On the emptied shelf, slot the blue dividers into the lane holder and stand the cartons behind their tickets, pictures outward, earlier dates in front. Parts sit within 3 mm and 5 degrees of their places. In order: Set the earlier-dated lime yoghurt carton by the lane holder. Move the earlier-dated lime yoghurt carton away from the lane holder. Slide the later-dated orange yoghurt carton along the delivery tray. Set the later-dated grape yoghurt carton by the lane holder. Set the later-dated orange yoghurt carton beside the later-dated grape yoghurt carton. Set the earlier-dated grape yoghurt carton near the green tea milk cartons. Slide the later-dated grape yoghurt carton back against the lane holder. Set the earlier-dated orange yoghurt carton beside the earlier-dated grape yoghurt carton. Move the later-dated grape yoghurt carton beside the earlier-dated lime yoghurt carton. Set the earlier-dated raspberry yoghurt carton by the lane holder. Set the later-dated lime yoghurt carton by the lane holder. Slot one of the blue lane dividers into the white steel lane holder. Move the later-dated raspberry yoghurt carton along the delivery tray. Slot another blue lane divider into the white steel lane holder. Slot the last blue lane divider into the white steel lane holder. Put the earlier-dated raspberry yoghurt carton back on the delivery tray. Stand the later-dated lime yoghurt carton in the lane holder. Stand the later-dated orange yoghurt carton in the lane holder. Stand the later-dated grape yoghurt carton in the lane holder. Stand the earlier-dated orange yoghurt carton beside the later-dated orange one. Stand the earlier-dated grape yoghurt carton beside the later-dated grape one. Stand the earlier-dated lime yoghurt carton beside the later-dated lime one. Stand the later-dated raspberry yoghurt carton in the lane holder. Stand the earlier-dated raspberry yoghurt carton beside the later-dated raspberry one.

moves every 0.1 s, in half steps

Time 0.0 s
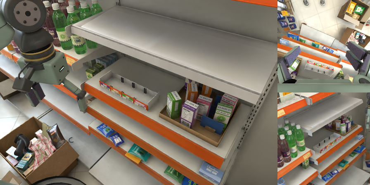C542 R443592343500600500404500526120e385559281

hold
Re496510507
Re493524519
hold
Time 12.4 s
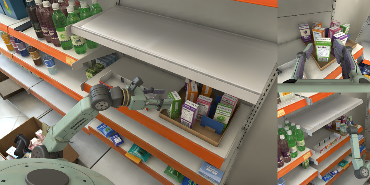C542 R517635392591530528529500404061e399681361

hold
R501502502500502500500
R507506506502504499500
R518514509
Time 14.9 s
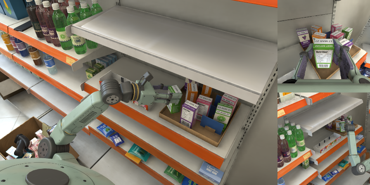C542 R526633397592529526527500404051e405677366

R497498522500502498500
R493494546
R490494574500504498500
R486492589501506496500
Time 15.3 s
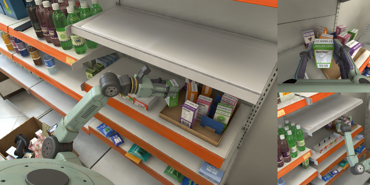C542 R524632407593528524525500403051e407679368

R479494600501506496500
R472494602501506496500
R460494599500508498500
R450496591500508498500
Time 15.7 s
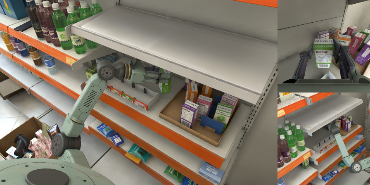C542 R518631428595526518519500402051e414681373

R435494585502508500500
R429494571501508502500
R428494558499506504500
R437500544499506504500
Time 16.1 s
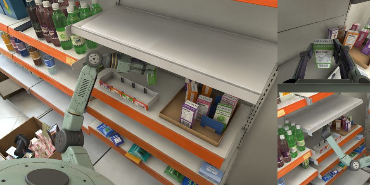C542 R504631442595528513513500401051e418678376

R456512528
R473524516501502502500
R488538505
R496546501
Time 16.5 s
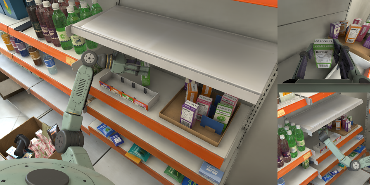C542 R498636445595529511511501401051e418679376

R500538500
R502524500
hold
R500502500
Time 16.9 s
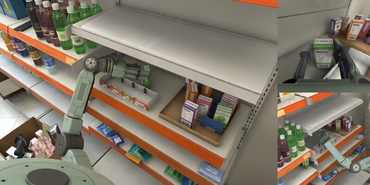C542 R499641445595529511512501401051e417683375

hold
hold
R500500500500500500509
hold
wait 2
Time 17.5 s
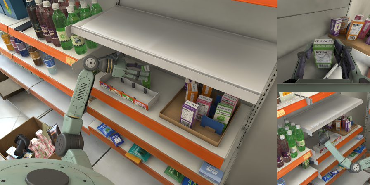C542 R499641445595529511512501401060e417683375

R490496498
R472486495
R460478496500498500500
R458476496500496500500
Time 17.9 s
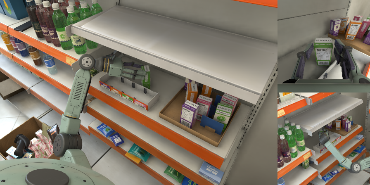C542 R494639444595529512512501401060e415682374

R464480495498492500488
R473482493500486500500
R482486491500476500500
R491488487500468500500
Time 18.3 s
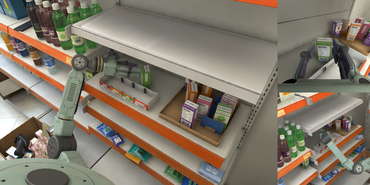C542 R488635443593529521522500403048e409681370

R498492485500464500500
R504492484500462500500
R506494483500462500500
R511496482500462500500e467488469
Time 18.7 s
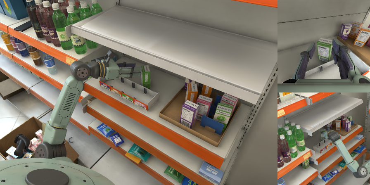C542 R488633440584529545547500412048e400681362

R513498483500462500500
R514498485500462500500
R512498485500462500500
R514498485498462500500
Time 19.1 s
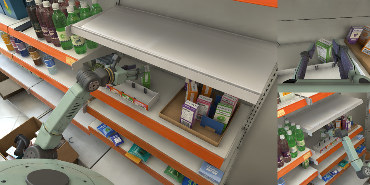C542 R491633437569529566569501428048e395675356

R516500485498462500500
R516500485500462500500
R516502485500462500500
R516500487500462500500
